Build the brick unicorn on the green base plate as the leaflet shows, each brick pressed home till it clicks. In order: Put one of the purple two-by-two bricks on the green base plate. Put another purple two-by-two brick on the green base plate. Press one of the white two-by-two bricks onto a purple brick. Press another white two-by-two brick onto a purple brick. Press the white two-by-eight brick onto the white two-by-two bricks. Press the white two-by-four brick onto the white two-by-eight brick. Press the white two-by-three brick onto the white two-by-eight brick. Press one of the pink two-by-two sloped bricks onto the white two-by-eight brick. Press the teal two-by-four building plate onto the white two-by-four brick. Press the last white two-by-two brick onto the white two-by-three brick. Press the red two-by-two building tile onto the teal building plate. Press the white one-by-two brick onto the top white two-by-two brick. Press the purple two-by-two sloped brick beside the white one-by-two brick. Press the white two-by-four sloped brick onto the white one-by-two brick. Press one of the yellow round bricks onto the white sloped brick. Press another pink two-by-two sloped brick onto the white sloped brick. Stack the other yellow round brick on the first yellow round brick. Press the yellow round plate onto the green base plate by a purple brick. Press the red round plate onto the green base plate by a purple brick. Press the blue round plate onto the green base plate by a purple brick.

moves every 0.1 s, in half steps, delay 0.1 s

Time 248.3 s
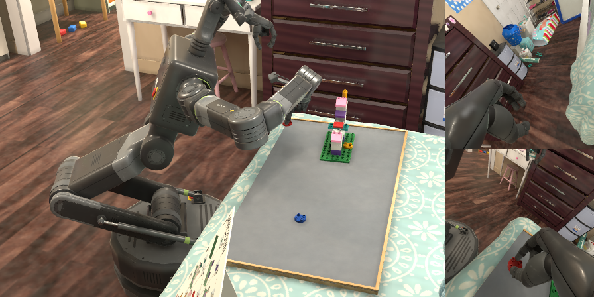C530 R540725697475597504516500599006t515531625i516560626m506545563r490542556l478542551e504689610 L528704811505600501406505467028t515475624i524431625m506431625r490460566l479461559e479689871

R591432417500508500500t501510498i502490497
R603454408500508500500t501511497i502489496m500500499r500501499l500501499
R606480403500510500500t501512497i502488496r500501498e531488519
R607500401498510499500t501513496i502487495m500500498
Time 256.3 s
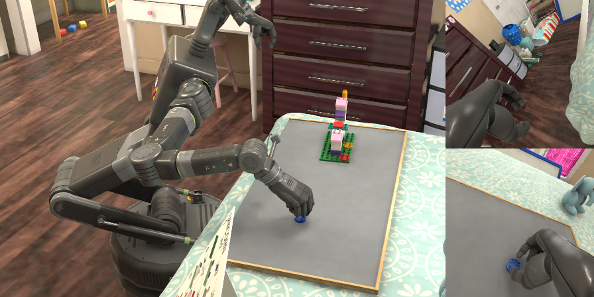C530 R537741584513596523588500453011t515528624i515565626m507543574r490540566l479539560e435712605 L528704811505600501406505467028t515475624i524431625m506431625r490460566l479461559e479689871

hold
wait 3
R500496504
hold
R499496502
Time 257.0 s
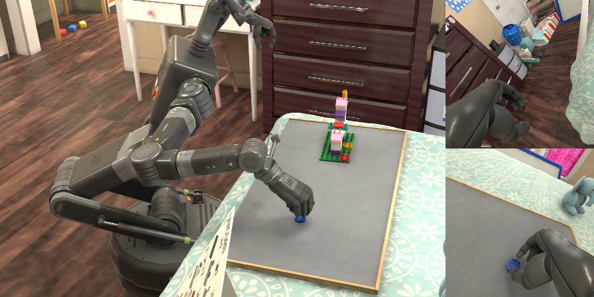C530 R537741584513596523588500453011t515528624i515565626m507543574r490540566l479539560e435712605 L528704811505600501406505467028t515475624i524431625m506431625r490460566l479461559e479689871

hold
hold
R500508500
R501518498
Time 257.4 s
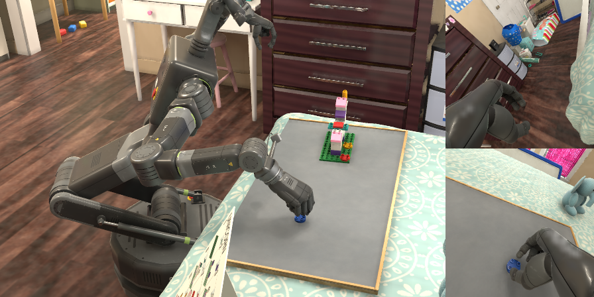C530 R537740584513596523588500453011t515528624i515565626m507543574r490540566l479539560e435712605 L528704811505600501406505467028t515475624i524431625m506431625r490460566l479461559e479689871

R499522497
R498516499
hold
hold
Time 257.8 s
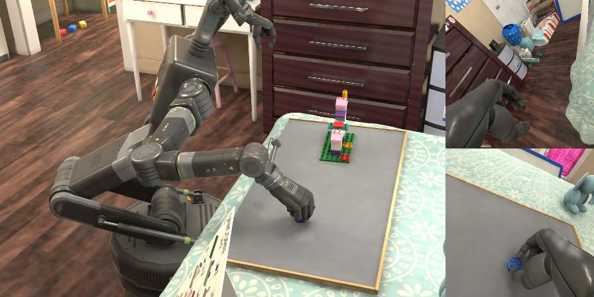C530 R537744583513597523588500453011t515528624i515565626m507543574r490540566l479539560e435712605 L528704811505600501406505467028t515475624i524431625m506431625r490460566l479461559e479689871

R499498502499500502500
Rt500505500i501494500
hold
R499500502i501494500
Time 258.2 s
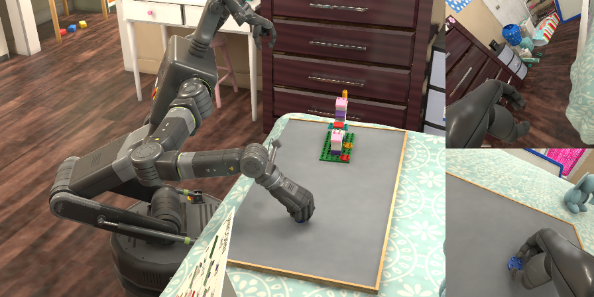C530 R537745584512597523588500453010t515529624i515564626m507543574r490540566l479539560e435711605 L528704811505600501406505467028t515475624i524431625m506431625r490460566l479461559e479689871

Rt499500500i501493500
Rt500503499i500497499
Rt501508498i501493497m500500498r500500498l500500499
Rt501509498i501493497m500500497r500500497l500500497
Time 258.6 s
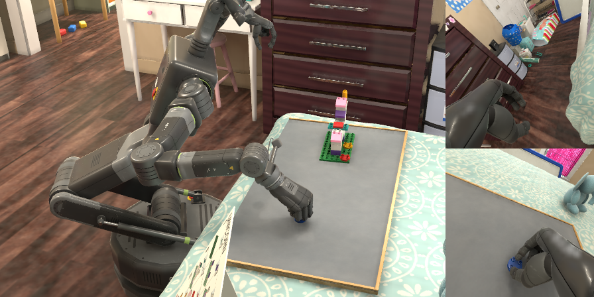C530 R537744584512597522588500453006t515530625i516559626m507543574r490540566l479539560e435711605 L528704811505600501406505467028t515475624i524431625m506431625r490460566l479461559e479689871

R497504501t500509498i501492498m500500497
Rt500510497i501490497m500500497r500500497l500500497
R497506501t501511497m500500497r500500497
Rt501512497i502488496m500500497l501501498
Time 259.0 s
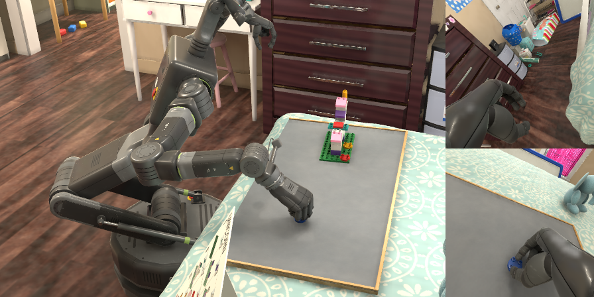C530 R537744584512597523588500453005t515531625i516560626m507543571r490540563l479539557e435711605 L528704811505600501406505467028t515475624i524431625m506431625r490460566l479461559e479689871

Rt501513497i502487496m500500497r500500497l501501498
hold
Rt501513496m500500497r500501497l500500498
hold
R499504502m500500497r500501498l500501498
R499488502
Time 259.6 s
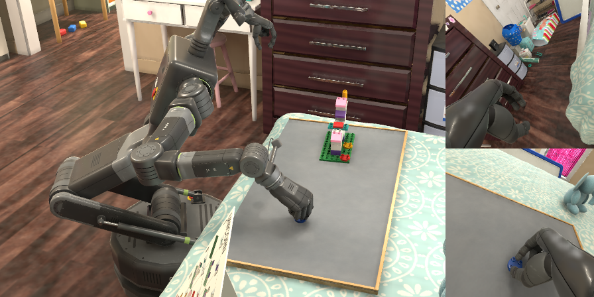C530 R537744584512597522588500453005t515531625i516560626m507544566r490541558l479540553e435711605 L528704811505600501406505467028t515475624i524431625m506431625r490460566l479461559e479689871

R505468508502498501500
R529450525500492500500t501511497i502489496m500501498r499501499l500501499
R559444545500482500500t500507498i501492497m500501499e557488479
R588454568500470500500t500506499i501494498m500501501r500501500l500500501e581482475
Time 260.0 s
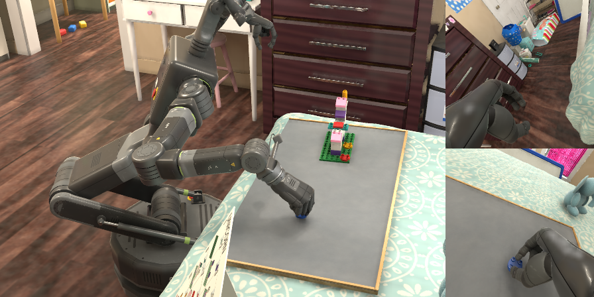C530 R539740585512597523589500454005t515531625i516560626m507544564r490541557l479541552e437710604 L528704811505600501406505467028t515475624i524431625m506431625r490460566l479461559e479689871

R603464581500462500500m500500502r500500502e597476475
R606480591500454500500m500499503l501499502e603470481
R603484596499450497500
R595488598501446498500t501507498i501493498r500500501
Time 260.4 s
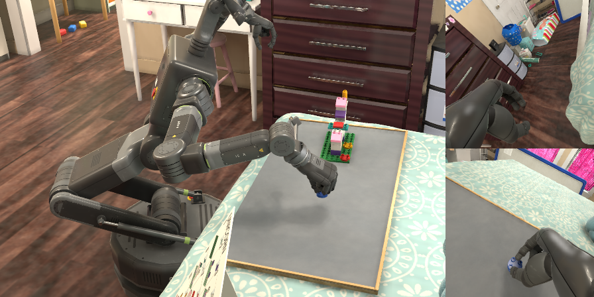C530 R557733600506597525597501476006t515531625i516560626m507544565r490542558l478541553e455706600 L528704811505600501406505467028t515475624i524431625m506431625r490460566l479461559e479689871

R589488604501444498500t501508498i501492498
R584490605501442498500t501507498i501493498
R577492608499442497500t500508498i501492498m500501499r500500499
R572494612499440497500t500509497i501491497r500501499l500500499
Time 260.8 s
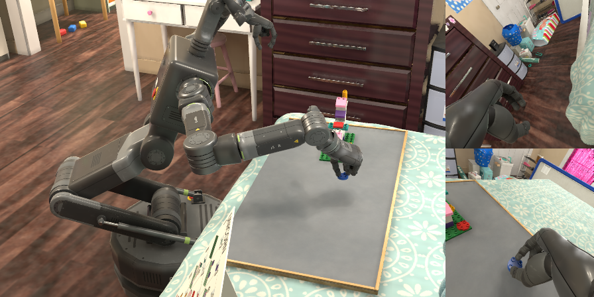C530 R574732619497596526599500512005t515532625i516560626m507544566r490542559l479541553e475700600 L528704811505600501406505467028t515475624i524431625m506431625r490460566l479461559e479689871

R566496615498442499500t501510497i502489496m500501498r500501498l500501498e613472534
R559496618500440500500t501511497i502488496m500500498e614474544
R554494622501440498500t501513496i502487495r500501498e611480552
R548496625501442498500e609486560
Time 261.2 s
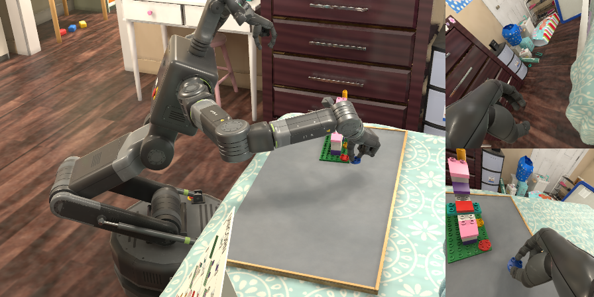C530 R587731640487597522587500549006t515531625i516559626m507545564r490542557l478541552e496695606 L528704811505600501406505467028t515475624i524431625m506431625r490460566l479461559e479689871

R543498629501444498500m500500499
R535498634500446500500i502488496
R529500637500448500500
R522502640500452500500e593498590
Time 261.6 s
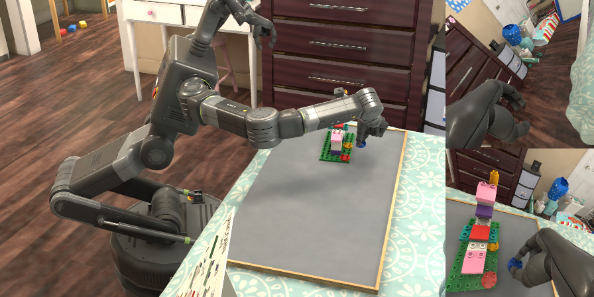C530 R595731664480597517562499578006t515531625i516559626m507545563r490543556l478542551e516693618 L528704811505600501406505467028t515475624i524431625m506431625r490460566l479461559e479689871

R519506638501456498500t501511497i502489497e580498591
R513516621501464498500t501510497i502490497e565504582
R508528599501474498500t501509498i501491497e550514568
R502536558500486500500t501507498i501493497m499500501e529520541
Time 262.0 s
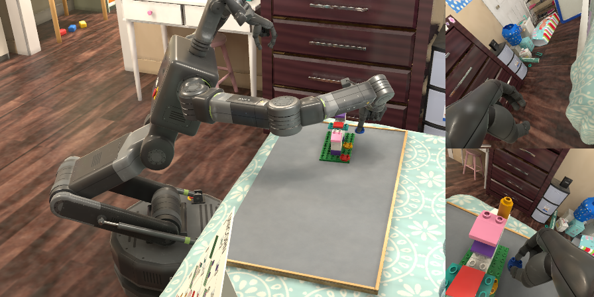C530 R599733690476597510537499593006t515531625i516560626m507545563r490543556l478542551e532693635 L528704811505600501406505467028t515475624i524431625m506431625r490460566l479461559e479689871

R499534528t500506498i500494498r500499501l500500501e514518520
R499522506i501494498m500500502r500499502l500499502
R497508501501500498500m500500502
R498500499m500500502r500500502
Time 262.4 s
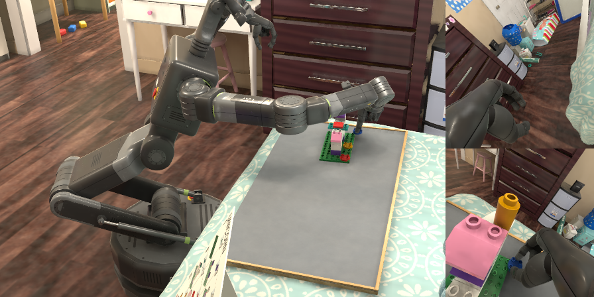C530 R599739698475596509531499595006t515531624i516560626m506545564r490542557l478541552e535696640 L528704811505600501406505467028t515475624i524431625m506431625r490460566l479461559e479689871

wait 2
R498498499
hold
R498498496
hold
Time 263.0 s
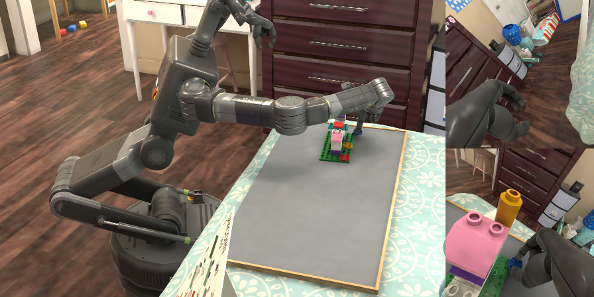C530 R599740698476597509530499595006t515531624i516560626m506545566r490542559l478541553e535696640 L528704811505600501406505467028t515475624i524431625m506431625r490460566l479461559e479689871

hold
hold
R477500507495500497500
R460502515489502495500
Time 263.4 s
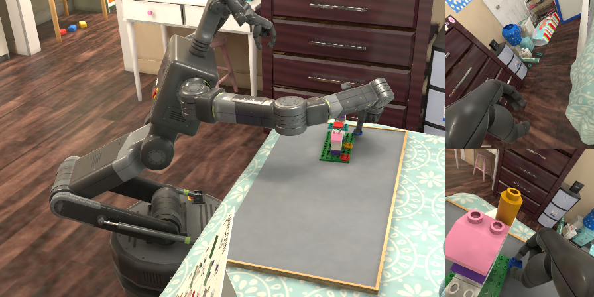C530 R599740697476597509531499595006t515531624i516560626m506545566r490542559l478541553e535696640 L528704811505600501406505467028t515475624i524431625m506431625r490460566l479461559e479689871

R460504515
R477506507t501507498i501493498m500499501
R493508500t501506499
R497508501m500500501
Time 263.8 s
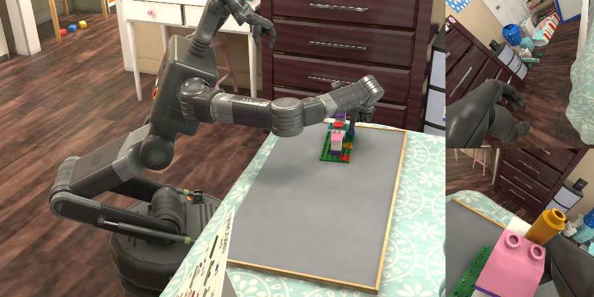C530 R593741699478597504531503595006t515531624i516560626m506544566r490542559l478541553e532695635 L528704811505600501406505467028t515475624i524431625m506431625r490460566l479461559e479689871

R499504497l501500501
R499502497
R500502500t501508498i501493498
R501502503t501509498i501491498m500500499r500500499l500500499
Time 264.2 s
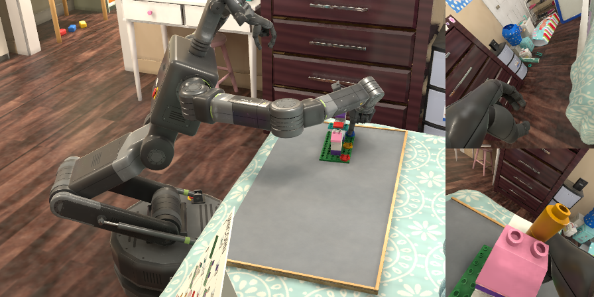C530 R594742699478597505531503595006t515531625i516559626m506544567r490542559l479541554e532696635 L528704811505600501406505467028t515475624i524431625m506431625r490460566l479461559e479689871

R498502503t500510497i501491497m500500498r499500498l500501498
R493502503t500512497i501490497m500500497r499501497
R491504499t500513496i501489496l500501498
R493504496t501514496m500501498
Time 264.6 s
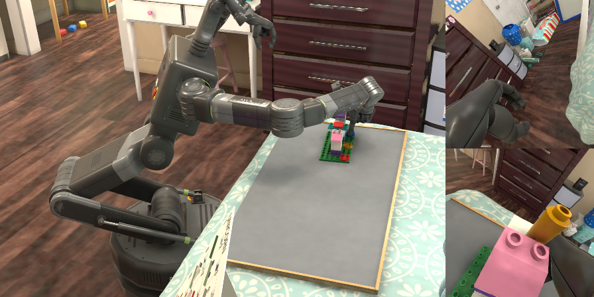C530 R593742699478597504532503595006t515530625i516558626m506544565r490543557l478542552e532696635 L528704811505600501406505467028t515475624i524431625m506431625r490460566l479461559e479689871

R496504495r500500499
R499504495
R499504497
R498508499
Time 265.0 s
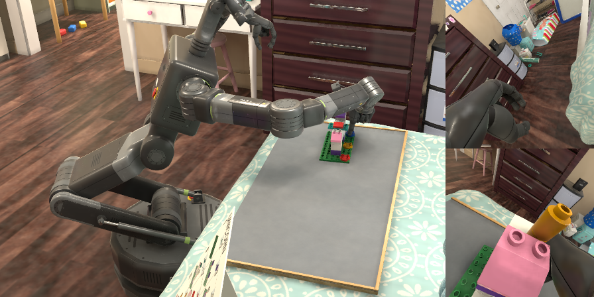C530 R593742699478597505531502595006t515531625i516559626m507545563r490543556l478542551e532696635 L528704811505600501406505467028t515475624i524431625m506431625r490460566l479461559e479689871

R498512499
R498518499
R498522499
R498524499
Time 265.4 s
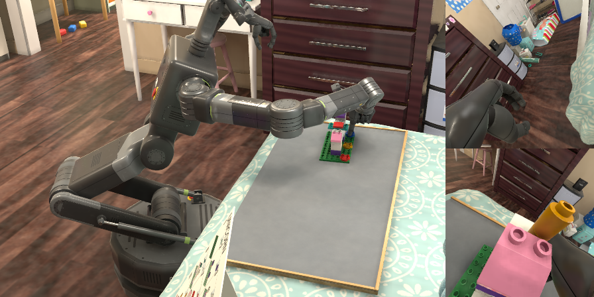C530 R593743699478597505531502595006t515531625i516559626m507545563r490543556l478542551e532696635 L528704811505600501406505467028t515475624i524431625m506431625r490460566l479461559e479689871

hold
hold
hold
R497510498e500496500
R497500498
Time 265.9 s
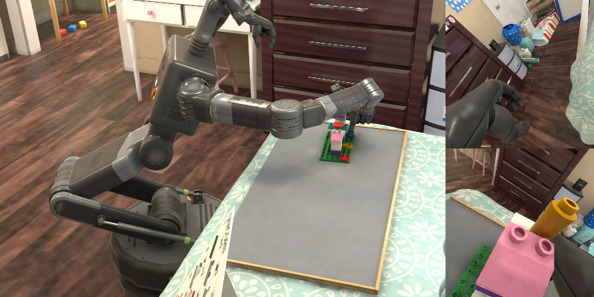C530 R594743700478597505531502595007t515530625i516558625m507545563r490543556l478542551e532697635 L528704811505600501406505467028t515475624i524431625m506431625r490460566l479461559e479689871

R497498498
R497496498
R497496498t501510497i501494497m500499502r500499502l500499501
R497496498t500501499i500503499m500500504r501497504l501497503
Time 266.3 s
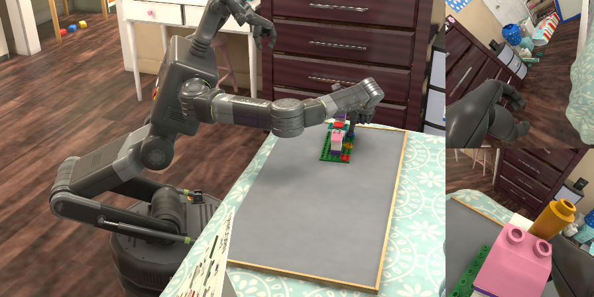C530 R593743699478597505531503595007t515530625i516559626m507545563r490543556l478542551e532695635 L528704811505600501406505467028t515475624i524431625m506431625r490460566l479461559e479689871

Rt500495500i499508500m500497508r500498506l501498507
Rt500494500i499509500m500499508
Rt500494500r500500503l500500504
Rt500498500i500503500m500500502r500500502
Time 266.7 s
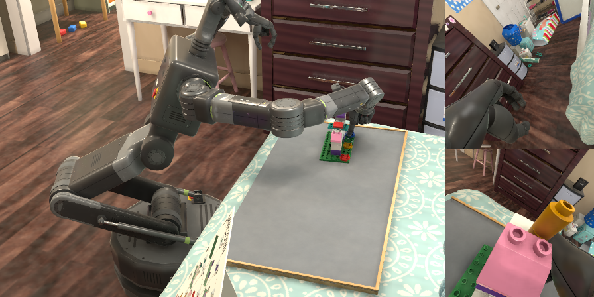C530 R593742699478597504531503595012t515527624i515566625m507543571r490540562l479539557e532695635 L528704811505600501406505467028t515475624i524431625m506431625r490460566l479461559e479689871

Rm500500502r500500502l500500502
Rr500500502
Rr500500502
R499494497
R503480488
